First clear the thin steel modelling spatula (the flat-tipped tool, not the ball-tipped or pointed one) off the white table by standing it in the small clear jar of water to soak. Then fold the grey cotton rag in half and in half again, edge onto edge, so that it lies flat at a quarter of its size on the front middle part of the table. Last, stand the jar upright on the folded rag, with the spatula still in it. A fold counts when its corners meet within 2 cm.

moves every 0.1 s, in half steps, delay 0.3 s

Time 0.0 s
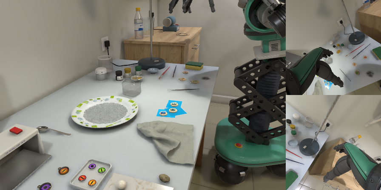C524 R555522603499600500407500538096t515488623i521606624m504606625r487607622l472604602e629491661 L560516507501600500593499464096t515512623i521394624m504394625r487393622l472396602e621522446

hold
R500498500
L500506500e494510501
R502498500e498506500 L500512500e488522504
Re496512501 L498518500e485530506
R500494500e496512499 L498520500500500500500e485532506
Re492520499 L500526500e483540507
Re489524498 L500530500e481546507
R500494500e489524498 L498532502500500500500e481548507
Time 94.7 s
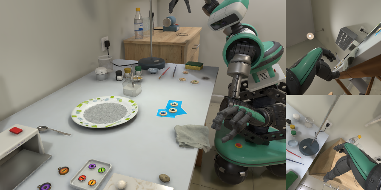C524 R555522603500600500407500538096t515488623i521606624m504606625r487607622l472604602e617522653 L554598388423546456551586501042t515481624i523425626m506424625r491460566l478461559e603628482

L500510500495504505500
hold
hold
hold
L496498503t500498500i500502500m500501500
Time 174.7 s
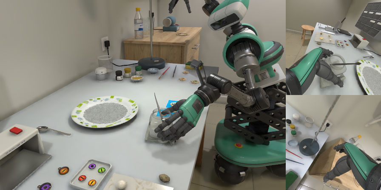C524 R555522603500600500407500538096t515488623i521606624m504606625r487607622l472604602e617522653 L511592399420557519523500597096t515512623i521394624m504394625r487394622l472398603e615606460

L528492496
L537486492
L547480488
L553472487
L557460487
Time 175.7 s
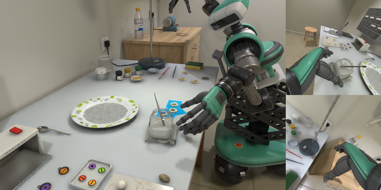C524 R555522603500600500407500538096t515488623i521606624m504606625r487607622l472604602e617522653 L526585396420557519523500597096t515512623i521394624m504394625r487394622l472398603e620607460

L514484496
hold
hold
hold
hold
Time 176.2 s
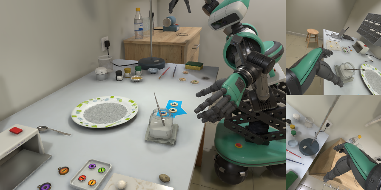C524 R555523603500600500407500538096t515488623i521606624m504606625r487607622l472604602e617522653 L538574393420557519523500597096t515512623i521394624m504394625r487394622l472398603e622603458

hold
hold
hold
hold
hold
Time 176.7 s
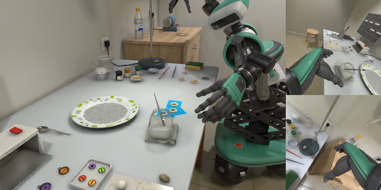C524 R555522603500600500407500538096t515488623i521606624m504606625r487607622l472604602e617522653 L538574393420557519523500597096t515512623i521394624m504394625r487394622l472398603e622603458

hold
hold
hold
hold
hold
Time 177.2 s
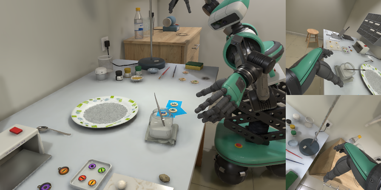C524 R555522603500600500407500538096t515488623i521606624m504606625r487607622l472604602e617522653 L538574393420557519523500597096t515512623i521394624m504394625r487394622l472398603e622603458

hold
hold
hold
hold
hold
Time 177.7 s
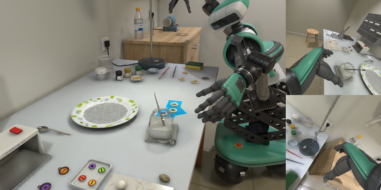C524 R555522603500600500407500538096t515488623i521606624m504606625r487607622l472604602e617522653 L538574393420557519523500597096t515512623i521394624m504394625r487394622l472398603e622603458

done
